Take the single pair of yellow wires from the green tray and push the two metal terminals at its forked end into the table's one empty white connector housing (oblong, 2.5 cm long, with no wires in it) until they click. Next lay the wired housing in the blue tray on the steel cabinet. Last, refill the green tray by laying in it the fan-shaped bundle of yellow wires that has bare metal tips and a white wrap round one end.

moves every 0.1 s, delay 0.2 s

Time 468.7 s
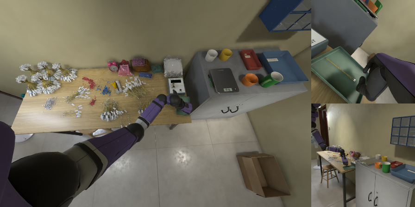C569 R554702318499600497600501498000t518534604i518561604m506537587r491531578l482532570e470640267

R500508500500500505500
R501505500
hold
hold
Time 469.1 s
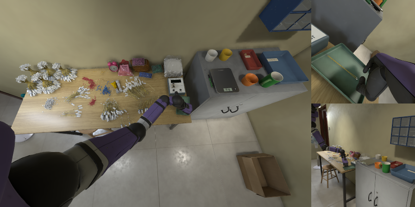C569 R554705318491600498600509498000t518534604i518561604m506537587r491531578l482532570e472639268

hold
hold
hold
R499505501
R498509501499500501500
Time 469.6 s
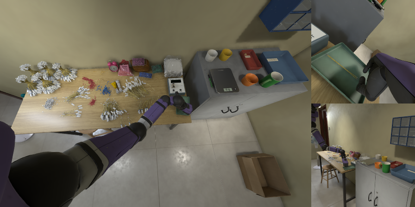C569 R554706318490600498600510498000t518534604i518561604m506537587r491531578l482532570e473639268

R498512501
R499511502
R499510501
R499507500
